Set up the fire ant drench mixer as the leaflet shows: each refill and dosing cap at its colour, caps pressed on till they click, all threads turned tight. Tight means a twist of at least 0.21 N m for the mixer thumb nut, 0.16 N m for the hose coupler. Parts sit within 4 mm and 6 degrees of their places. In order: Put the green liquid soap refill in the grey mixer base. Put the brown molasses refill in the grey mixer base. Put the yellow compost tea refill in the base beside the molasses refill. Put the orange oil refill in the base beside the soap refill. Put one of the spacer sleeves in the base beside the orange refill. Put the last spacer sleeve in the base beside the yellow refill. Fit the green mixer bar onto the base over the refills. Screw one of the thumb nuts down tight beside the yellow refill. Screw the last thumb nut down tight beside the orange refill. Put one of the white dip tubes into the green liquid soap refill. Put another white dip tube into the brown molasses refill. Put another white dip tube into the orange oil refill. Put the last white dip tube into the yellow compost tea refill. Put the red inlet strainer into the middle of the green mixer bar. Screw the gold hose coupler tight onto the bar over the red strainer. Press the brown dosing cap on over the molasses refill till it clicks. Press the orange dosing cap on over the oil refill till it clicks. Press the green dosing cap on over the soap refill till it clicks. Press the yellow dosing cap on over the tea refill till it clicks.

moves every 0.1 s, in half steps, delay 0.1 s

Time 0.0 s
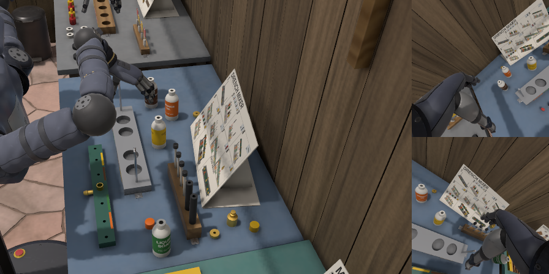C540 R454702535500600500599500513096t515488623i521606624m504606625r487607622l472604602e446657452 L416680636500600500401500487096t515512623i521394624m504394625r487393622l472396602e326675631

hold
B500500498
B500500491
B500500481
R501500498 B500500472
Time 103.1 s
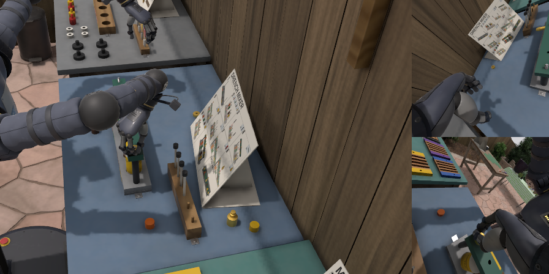C540 R458737514501600499428500430000t527547619i523555624m507564626r490543556l478542551e445666468 L447719658500600500408500539058t515490624i521417626m504417626r487417622l473415609e348676658

R494500515t490496502 L499502506
Rt490496502i500498499m500492497
Rt490495502m500493497
R499500506500500500500t490494502
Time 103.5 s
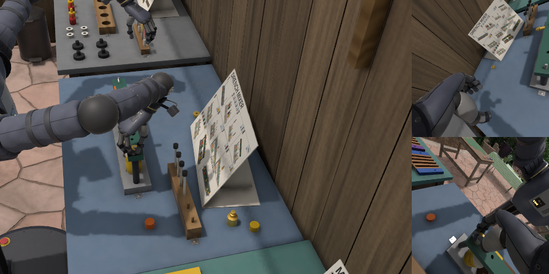C540 R458737514501600499417500445000t526545620i523556624m507563626r490543556l478542551e445666466 L447719658500600500408500539058t515490624i521417626m504417626r487417622l473415609e348676658

hold
Rt491496502m499492498
R499500509
R501500503500500500500
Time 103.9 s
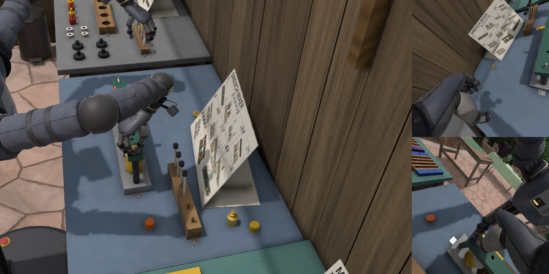C540 R458737514501600498416499445000t525544621i523555624m506563626r490543556l478542551e445666466 L446719659500600500408500539058t515490624i521417626m504417626r487417622l473415609e348676658

hold
Rt492498501i500498500
hold
R501500503500500500500
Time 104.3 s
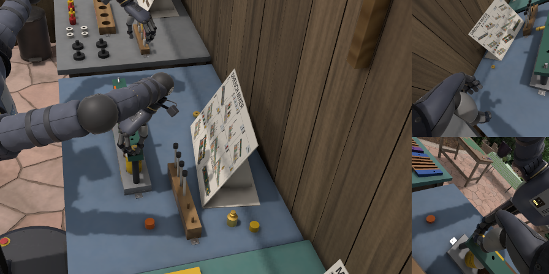C540 R458737513501600497416499446000t523543621i523554624m506562627r490543556l478542551e445666465 L446719659500600500408500539058t515490624i521417626m504417626r487417622l473415609e348676658

hold
Rt493500500m500492497
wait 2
R497502512506472501500t493498500i499499500m500494497r500500501
R497504521506448501500t493492502i500505501m500500498r500499502l500499501
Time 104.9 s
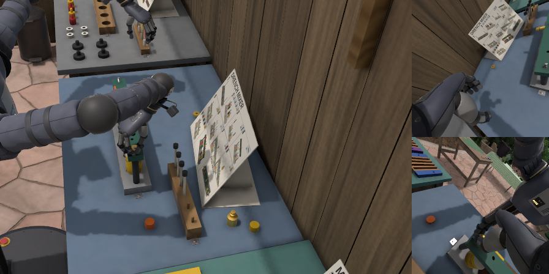C540 R458737513501600497415499447001t522542622i524554624m506561626r490543556l478542551e445666465 L446719659500600500408500539058t515490624i521417626m504417626r487417622l473415609e348676658

R495504520503442502500t491482503i500511501m500508499r500498506l501498505
R496502519502442501500t490477504i501510500m500510499r500497507l501497506
R494502518502442501500t488472505i500512500m500510500r500499507l501499507
R496502519502446501500t487467505m500505500 L496502507
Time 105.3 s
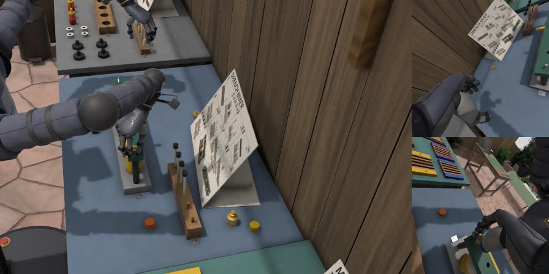C540 R458737514500600499442500418005t527545619i524564625m506567625r490540561l479539555e445665468 L447719658500600500408500539058t515490624i521417626m504417626r487417622l473415609e348676658

R495502520502464501500t482463505r500500502l500500502
Rt479458505r500500501l500500501
Rt477457503r500500501
Rt493493500
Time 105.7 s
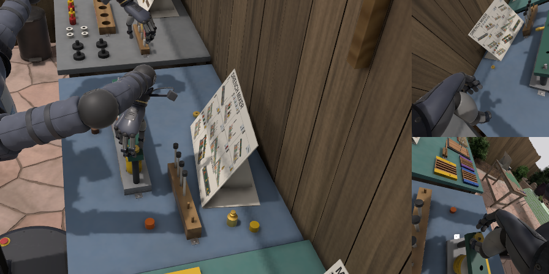C540 R458737516500600501464501407039t516517624i523571625m506572625r490540565l479539559e445665470 L446719659500600500408500539058t515490624i521417626m504417626r487417622l473415609e348676658

R499500495t505512501 L503498495
Rt508518501 L502496492
R501500494500500500500t506513500 L502498497
hold
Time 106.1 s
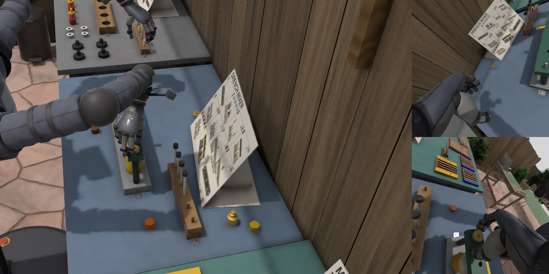C540 R457737516500600500465500406042t512515625i523572625m506572625r490540566l479539560e445665470 L446719659500600500408500539058t515490624i521417626m504417626r487417622l473415609e348676658

L498502503
R500498504t500495500i500506500m500505500e498494508
R500500507t500495500
R499500509
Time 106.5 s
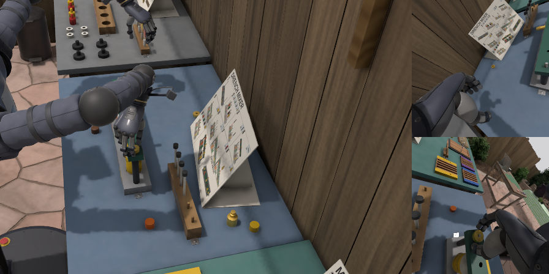C540 R457737517500600500465500406037t515521624i523573625m506573625r490540566l479539560e445664470 L446720659500600500408500539058t515490624i521417626m504417626r487417622l473415609e348676658

Ri500501500
R501494503
R500484500
R499474497
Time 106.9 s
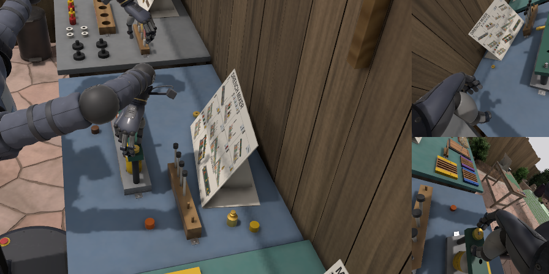C540 R457737518500600500465500406046t515517624i524577625m506577625r490540566l479539560e445664472 L446719659500600500408500539058t515490624i521417626m504417626r487417622l473415609e348676658

R499472497e490478501
R499480497e488474505
R499492495e490480501
R500498493e494488499
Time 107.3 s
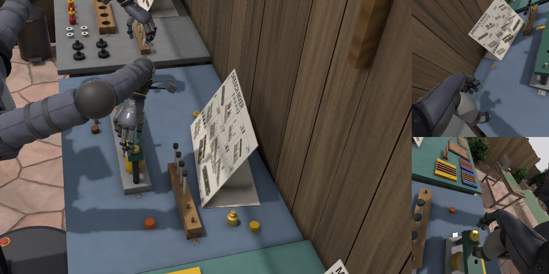C540 R457732517500600500465500406046t515517624i524577625m506577625r490540566l479539560e443660472 L446719659500600500408500539058t515490624i521417626m504417626r487417622l473415609e348676658

R500500493
hold
hold
L500500500
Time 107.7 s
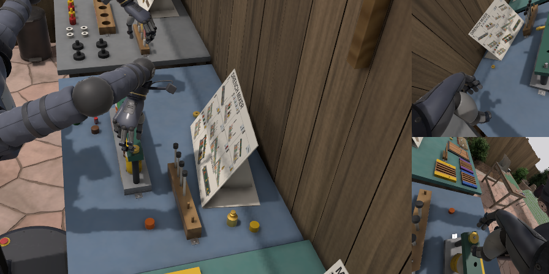C540 R457731516500600500465500406046t515517624i524577625m506577625r490540566l479539560e442658471 L446719659500600500408500539058t515490624i521417626m504417626r487417622l473415609e348676658

hold
hold
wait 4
R498516499
R498530499
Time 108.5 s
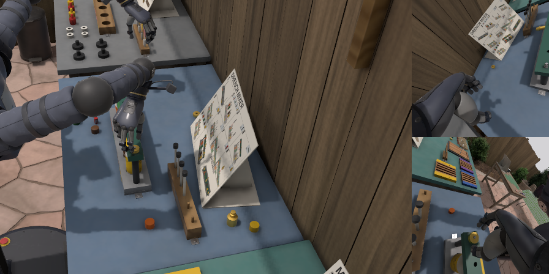C540 R457732516500600500465500406046t515517624i524577625m506577625r490540566l479539560e442658471 L446719659500600500408500539058t515490624i521417626m504417626r487417622l473415609e348676658

R498528499
R500520500
R500512500
hold
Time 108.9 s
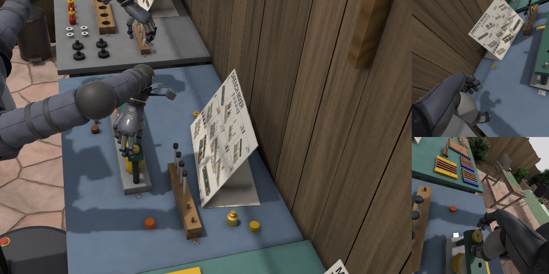C540 R457737516500600500465500406046t515517624i524577625m506577625r490540566l479539560e443661472 L447719659500600500408500539058t515490624i521417626m504417626r487417622l473415609e348676658

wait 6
Rt500503500i500498500m500498500
Rt500511500i500489500m500489500
Rt500512500i500488500m500488500
Rt500511500i500488500m500488500
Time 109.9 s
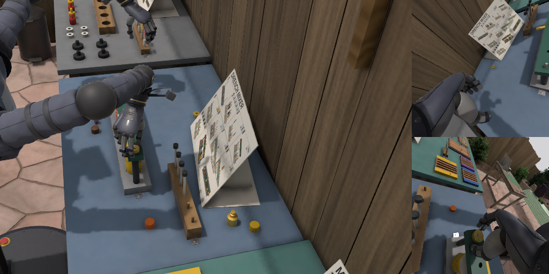C540 R457738516500600500465500406039t515520624i524574626m506574625r490540566l479539560e443661472 L446719659500600500408500539058t515490624i521417626m504417626r487417622l473415609e348676658

Rt500509500i500494500m500495500
Rt500497500i500499500m500495500
Rt501508497i499494498m500496498r500500499l500500499
Rt502521493i498488496m499490496r500500497l500500497
R500500500500502500500t503529490i498485495m499488494l501500497
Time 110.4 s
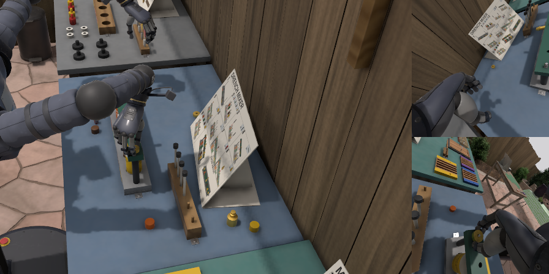C540 R457737516500600500465500406023t515526624i524565626m506563626r490540566l479539560e443661472 L446719659500600500408500539058t515490624i521417626m504417626r487417622l473415609e348676658

R500498500500518500500r500500497
R501498498500538500500i498485495r500500497l501501498
R501500498500548500500l501501498
R499498497500552500500t507530488i497485494m500487494r500500497l500500498
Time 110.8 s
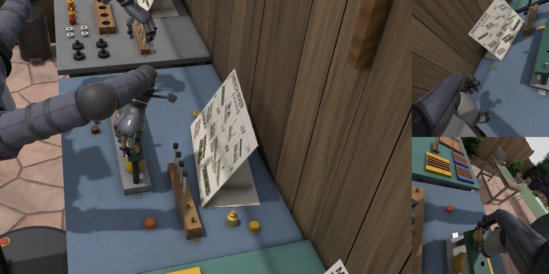C540 R457738516500600500452500412019t512528624i524563625m506562625r490540562l479539556e444662471 L446719659500600500408500539058t515490624i521417626m504417626r487417622l473415609e348676658

R498498499500552500500t510532488i497485495m500485494r500500497l500500498
R498498499500552500500t513532487m499485493l500500498e500500484
R497498501502552501500t516531488r500501497l500501498
R497498501502552501500
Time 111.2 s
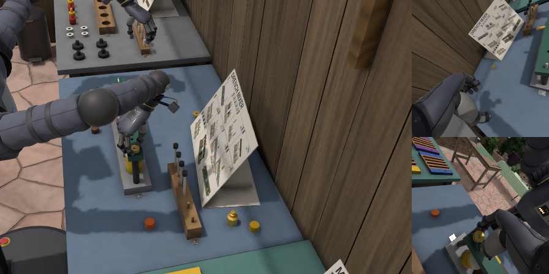C540 R457738516500600499422500437018t505529623i524561625m507564625r490540559l479540553e444664468 L447719659500600500408500539058t515490624i521417626m504417626r487417622l473415609e348676658

R499498502501552498500t520529489i497488495l500501498
R500498500501552498500t521527490m500488495r500501499
R501498498500554500500t523525491m500490496l500501499
R504498493500552500500t512522493i498488496r499501499e498512455
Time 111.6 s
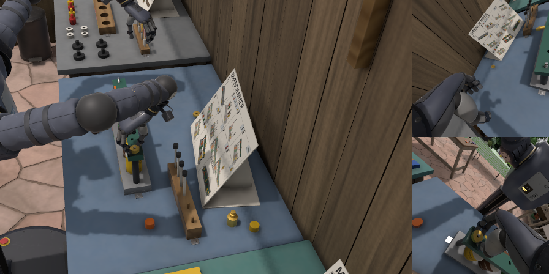C540 R456738517500600500404500472014t505532622i524562625m505559623r490541557l478541551e444665463 L446720660500600500408500539058t515490624i521417626m504417626r487417622l473415609e348676658

R504498489501536498500t511523493i498485496m500492498r499501499e501514463
Rt511520494m500495499
Rt513518495i497485496r500501500
Rt513515496i497488496m501496498
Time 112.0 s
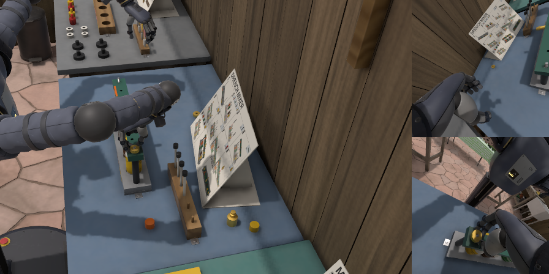C540 R456737518500600500400500497009t503535622i525562626m505555623r490542556l478542551e445667458 L446720660500600500408500539058t515490624i521417626m504417626r487417622l473415609e348676658

Rt513510498i497490497m501498499
Lt500501500i501498500
Lt500507501i501491501m500494501r500509498l500504500
Lt500515500i502483500m501486500r501532483l503524496
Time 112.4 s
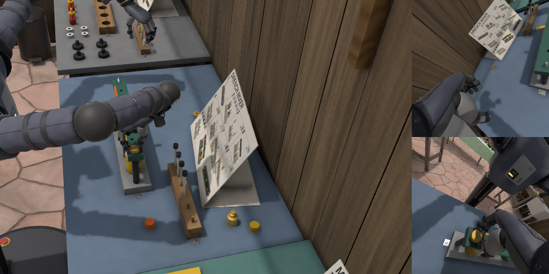C540 R456737518500600500400500497010t503534622i525562626m506556623r490543556l478542551e444667458 L446720660500600500408500539058t515490624i521416626m504417626r487417622l473415609e348676658

Lt500519499i502483499m502481500r502542458l506544478
Lt500515498m502483499r502530451l505540458
Li501494498r501512467l502521459
Lt500503499r501501488l500503475
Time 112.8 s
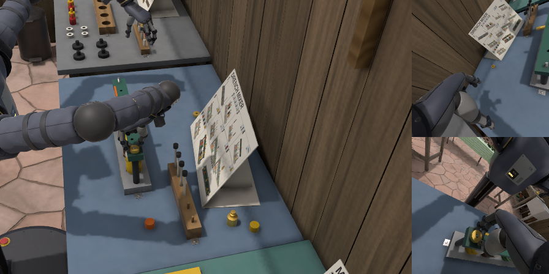C540 R456737518500600500400500497010t503534622i525562626m506556623r490543556l478542551e444667457 L446720660500600500408500539093t515507624i523398626m505400626r489456592l478451597e348676658

Lr501500498l500498491
Rt512511498m500498499 Lt500498501i500501500m500502500r500499495l501499495
Rt511507499i498494498m500501500r500500501l500500501 L512510486t500490501i500509500m500511500
R504496489t509496501i499503499m500510501r500499502l501499504 L530526476500498500500t500484501i501509500m500512500r500500497
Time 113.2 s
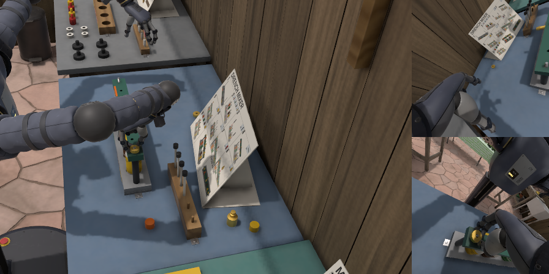C540 R456737518500600500400500497010t503534622i525562626m506556623r490543556l478542551e444667457 L446720660500600500408500539096t515512623i523398625m506394625r490460570l478461562e348676658

R504496489t508488502i500510500m501514502r500498505l501498507 L554538459500494500500t500487501m500512500
R503494488t508486502i500511500m501515502r500498508l500498504 L573542445501494498500i500508499m500512500
R501480491t510489501i499509500m501512501 L586544436501494498500i500510500m500512500e580492474
R501460498500496500500t507494500i499504499m500506500r500499505l500500502 L591546435500492500500t500499498i500510500m500506500
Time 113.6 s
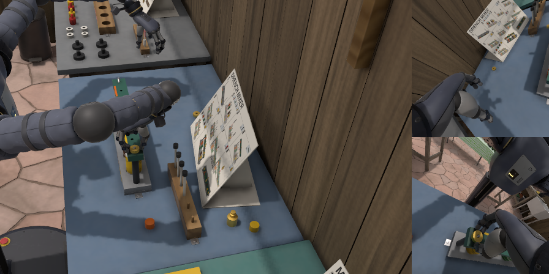C540 R457737517500600500400500498027t509526624i525569626m506567625r490541560l479540556e444666457 L455726653500600499407500536074t515496627i524408626m506408625r490460566l479461560e357677656

R509438505500476500500t503498500r500500502 L592546438501490498500t500493499i500504500m500505500
R518424506500454500500t499501500 L591550439501490498500t500501500i500500499m500502500
R523434504500438500500l501500501 L591552439501492498500t500491500i500505499m500508499r500500498l500500499
R528452504500430500500 L589556438501492498500t500496500i500501500m500501500r499500500l501500500e591522439
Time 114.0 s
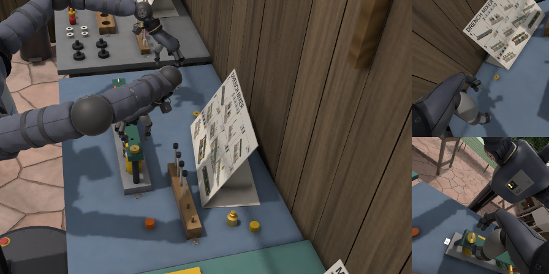C540 R459724516500600500402500480042t516518624i524575625m506575625r490540566l478540558e443662460 L478738638500600500405500530059t515492625i524418625m506418625r490460566l479461560e377677648

R529468503498428499500e493478556 L586562439501492498500t500497499r499500500l500500501
R528476500498426499500l500499501e481458556 L584568440501494498500t500499499r500500501l500500501
R527480502498426499500e475456550 L571574449501494498500t500499500
R529484503498426499500e479468536 L554578462501494498500
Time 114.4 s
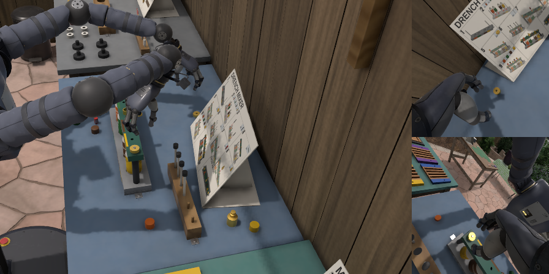C540 R465716517500600501427501432041t515519624i524575625m506575625r490540566l479539559e441656472 L497752624500600500403500525054t515489624i524419625m506419625r490460566l479461560e397686633

R529490503498428499500e487482518 L535572476
R529492503500428500500e493488505 L519562488
R527496502500426500500e494488494 L509548496
R527498502499426497500 L503532499
